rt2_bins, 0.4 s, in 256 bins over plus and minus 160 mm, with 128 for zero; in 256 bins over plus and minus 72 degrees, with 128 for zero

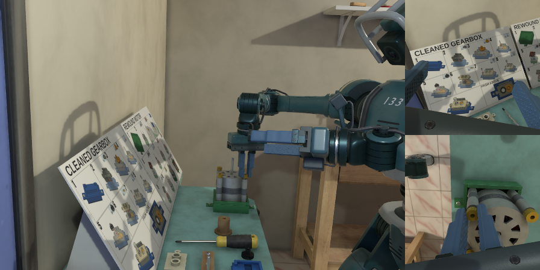R 427 -144 124, 0 0 -100, 99 16 0, 14. L 476 220 297, 89 -45 -7, -44 -81 -38, 110. Base. Camera 671 920 453, -10 -98 -20, -99 9 4

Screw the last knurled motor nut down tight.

0 128 128 128 128 128 41 236 128 128 128 128 128 128 0 128 128 128
